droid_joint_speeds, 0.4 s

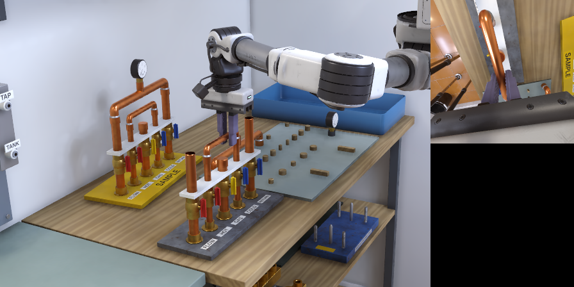R joints -87 97 85 117 82 91 61, 623 210 199, 1 1 -100, 100 0 1, 14. Torso joints 682. Base. Camera -157 1541 756, 49 -80 -34, -86 -51 -4

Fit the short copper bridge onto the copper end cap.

[-0.02, -0.04, 0.04, 0.03, 0.06, -0.05, 0.00, 1.00, 0.000, 0.000, 0.000, 0.000]
